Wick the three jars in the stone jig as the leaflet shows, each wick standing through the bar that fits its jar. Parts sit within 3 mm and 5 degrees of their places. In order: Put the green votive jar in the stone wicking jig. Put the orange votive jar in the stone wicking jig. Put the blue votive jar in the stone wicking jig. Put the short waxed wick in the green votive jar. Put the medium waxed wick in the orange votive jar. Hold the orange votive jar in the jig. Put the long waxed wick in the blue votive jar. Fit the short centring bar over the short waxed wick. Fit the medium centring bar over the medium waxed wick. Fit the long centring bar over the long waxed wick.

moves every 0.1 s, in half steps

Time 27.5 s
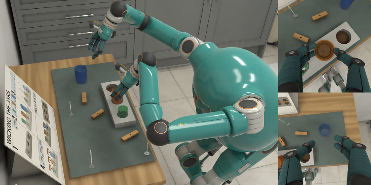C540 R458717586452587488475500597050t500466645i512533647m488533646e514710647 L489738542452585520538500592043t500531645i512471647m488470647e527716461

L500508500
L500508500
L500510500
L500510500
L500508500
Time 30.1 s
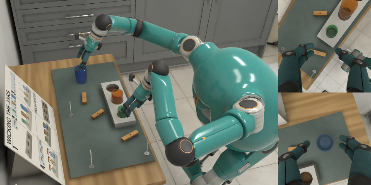C540 R443729583453588497493500600078t500451645i512547647m488547646e507713639 L506730503465593513567515573056t500537646i512463647m488464647e542704428

L541508408483522498500e573476420
L542508406483520498500e576482429
L541508408483522498500e578494436
L538508410484522499500e581496444
L532516426486518501500
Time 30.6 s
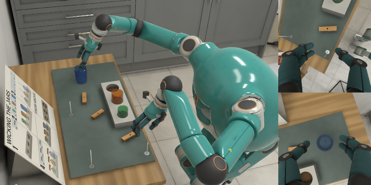C540 R443729583453588497493500600078t500451645i512547647m488547646e507713639 L517732478468595506581524554056t500537646i512463647m488464647e563700409

L524522446489514501500
L514524470493508499500
L505520486494504500500
L500512497497502500500
hold
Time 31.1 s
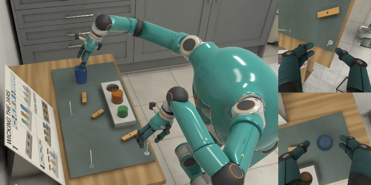C540 R443729583453588497493500600078t500451645i512547647m488547646e507713639 L521737470468595503584527546056t500537646i512463647m488464647e572702404

hold
hold
R500516500t500506500i500495500m500495500 Lt500491500i500509500m500509500
R500534500 Lt500488500i500512500m500512500
R500542500m500495500 Lt500488500i500512500m500512500
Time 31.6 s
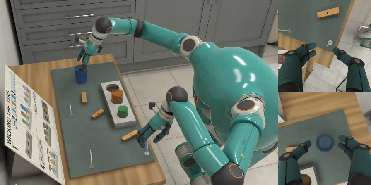C540 R443734583453588497493500600070t500456645i512543647m488543646e508714640 L521737470468595503584527546040t500529646i512471647m488472647e572702404

R500538500t500505500i500495500m500495500 Lt500487500i500513500m500513500
R500530500t500505500i500495500m500495500 Lt500487500i500513500m500513500
R500522500i500495500m500495500 Lt500488500i500513500m500512500
Rt500505500i500495500m500495500 Lt500496499i500504499m500504499
Rt500505500i500495500m500495500 Lt500497499i500504499m500504499
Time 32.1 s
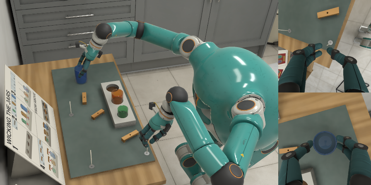C540 R443740583453588497493500600058t500462645i512537647m488537647e509717641 L521737470468595503584527546012t500515645i512486647m488486647e572702404

R500500500t500505500i500495500m500495500 Lt500496499i500503499m500504499
Rt500505500i500495500m500495500 Lt500492498i500506498m500507498
Rt500499500i500495500m500499500 Lt500499500i500501500m500501500
Rt500502500i500498500m500498500 Lt500497499i500504499m500503499
Rt500507499i500496499m500495499 Lt500503501i500499501m500498501
Rt500512498i500493499m500492499
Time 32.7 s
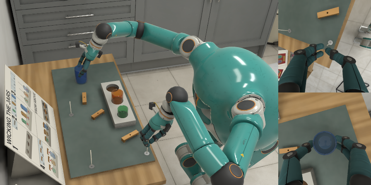C540 R443740583453588497493500600052t500465646i512533647m488534646e509717641 L521737470468595503584527546003t500510644i512490646m488490646e572702404

R501496499500498500500t500512497i500492498
R506474497500496500500t500512497i500491498m500491498
R515452492499492501500t500512498
R544448478499486501500m500490498
R575456463500478500500e506472508
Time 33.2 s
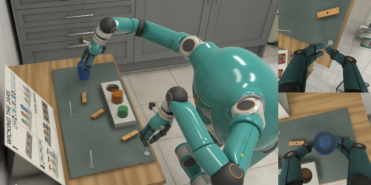C540 R450731579453588492485500599050t500466645i512533647m488534646e509714642 L521737470468595503584527546006t500512645i512489646m488489646e572702404

R590470455500476500500e510470512
R595482452500476500500e510474512
R597488450500476500500e504480504
R594490450500478497500e500474500
R582498458499480499500e501478499
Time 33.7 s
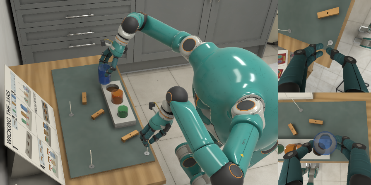C540 R475727566455588483464500593050t500466645i512533647m488534646e511707644 L521737470468595503584527546006t500512645i512489646m488489646e572702404

R564508469499484499500e498494496
R539516481500488497500e499504499 L500500500
R517518491500492497500
R504512496
hold
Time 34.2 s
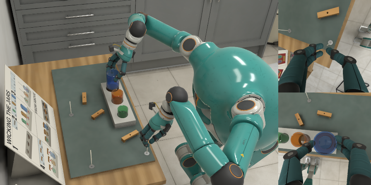C540 R482731563458588480457500590050t500466645i512533647m488534646e511707644 L521737470468595503584527546006t500512645i512489646m488489646e572702404

R500500500
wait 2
R500502500
R499506501
R499508501
R500508500
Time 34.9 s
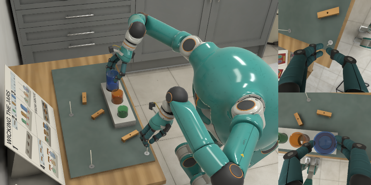C540 R482732563458588480457500590050t500466645i512533647m488534646e512707644 L521737470468595503584527546006t500512645i512489646m488489646e572702404

R500508500
R500510500
R500510500
R500510500
R500508500
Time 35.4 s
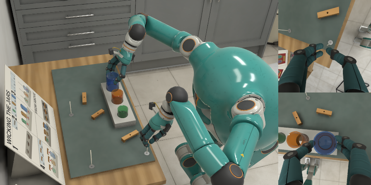C540 R482735563458588480457500590050t500466645i512533647m488534646e512708645 L521737470468595503584527546006t500512645i512489646m488489646e572702404

R500508500
R500510500
R500510500
R500506500
hold
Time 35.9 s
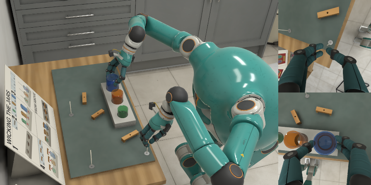C540 R482737563458588480457500590050t500466645i512533647m488534646e513709645 L521737470468595503584527546006t500512645i512489646m488489646e572702404

hold
R500504500t500509498i500493499m500493499 L496504513
R500508500t500503500i500498500m500498500 L493510523
Rt500499500i500501500m500501500 L492518520
Rt500498500i500502500m500502500 L496524513
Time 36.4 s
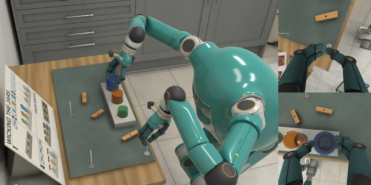C540 R481737563457588480457500590053t500465646i512534647m488535646e513709645 L520740474468595503584527546006t500512645i512489646m488489646e568703406

Rt500497500i500504500m500503500 L499524504
Rt500496500i500504500m500504500 L499520501
Rt500495500i500505500m500505500 L500510500
Rm500503500
hold
hold
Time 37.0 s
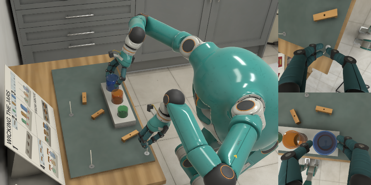C540 R482738563458588480457500590063t500459646i512540647m488539646e513709646 L519743474468595503584527546006t500512645i512489646m488489646e568705406

hold
Lt500496500i500504500m500504500
hold
Li500505500m500505500
Lt500496500i500505500m500505500
Lt500499500i500501500m500501500
Lt500499500i500501500m500501500
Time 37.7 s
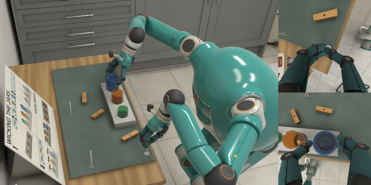C540 R482738563458588480457500590063t500459646i512540647m488539646e513709646 L519743474468595503584527546000t500507645i512494647m488494647e568705406

Lt500498499i500501499m500502499
Lm500502499
hold
R500486500 L499486504500502500500t500499500
R500462500 L498462509500504500500
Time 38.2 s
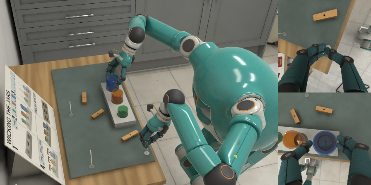C540 R482737563458588480457500590063t500459646i512540647m488539646e513709645 L519742475468595503585527546000t500507645i512495646m488494646e567705406

R493444493503496500500 L486446528500506500500
R478438483510488498500 L470444557500508500500
R457452467515480498500e452478440 L458454578499510499500
R435476449518474498500e455470434 L452466589500510500500e416476575
R425494440520472499500e456472427 L450474593500512500500e428464575
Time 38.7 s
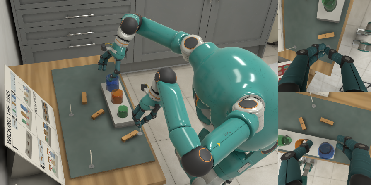C540 R473724556462591483445493583063t500459646i512540647m488539646e503704633 L511729490469595505588527539000t500507645i512495646m488494646e550699420

R421502436518472501500e457482423 L450474593501512501500e441456573
R418508436520472502500e459494417 L450474593501512501500e447464579
R419510437520472505500 L450476593501512501500
R419510437519474506500 L454482586501510501500
R421512436519474506500 L464494570501508501500
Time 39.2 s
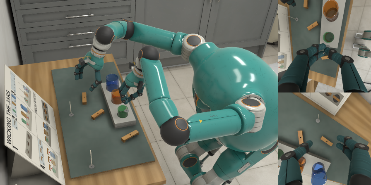C540 R451726539464593490426478564064t500459646i512540647m488539646e492701610 L498723515470595508592526530000t500507645i512495646m488494646e535691441

R431516445517476508500 L475506548501506501500m500501500
R447522457513480506500 L487516523
R465524473509484505500 L496514507500502503500
R482522487506490505500
R494516495 L500502500
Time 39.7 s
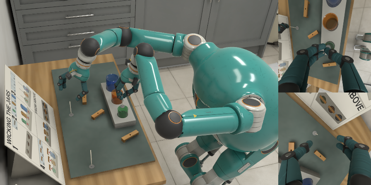C540 R439731529461592495418468548064t500459646i512540647m488539646e490701596 L495726522469595509592528527000t500507645i512495646m488493647e533692447

R499508499501498501500
L500500500
hold
hold
Rt500508500i500492500m500492500 L501520496
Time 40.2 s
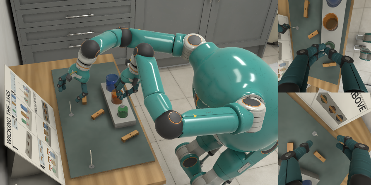C540 R439732529461592495418468547063t500459646i512540647m488539646e490702596 L495726522469595510592528527000t500507645i512495646m488493647e533692447

Rt500512500i500488500m500488500 L503542494
Rt500512500i500488500m500488500 L501552496
Rt500512500i500488500m500488500 L500548497
Rt500512500i500488500m500488500 L500534500
Rt500512500i500488500m500488500 L500524500
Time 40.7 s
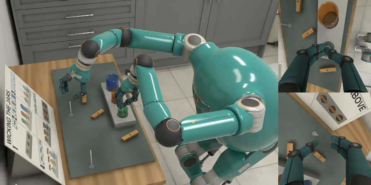C540 R439732529461592495418468547028t500477646i512523647m488522647e490702596 L495737521469595510592527527000t500507645i512495646m488493647e533699444

Rt500512500i500487500m500488500 L500512500
Rt500503499i500497499m500498499
Rt500506498i500495498m500496499
Rt500501500i500499500m500499500
Rt500505499i500495500m500496500
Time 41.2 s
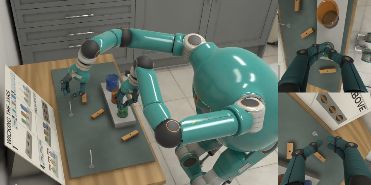C540 R439732529461592495418468547011t500486645i512514646m488515646e490702596 L495738521469595510592527527000t500507645i512495646m488493647e533699444

Rt500507498i500494499m500494499
Rt500501500i500498500m500498500
Rt500501500i500499500m500499500
R501500499t500496502i500502501m500502501
R505502488t500501500i500499500m500499500 L501504501m500501500
R510504480t500505499i500496499m500496499 L501508501t500501500i500499500m500499500
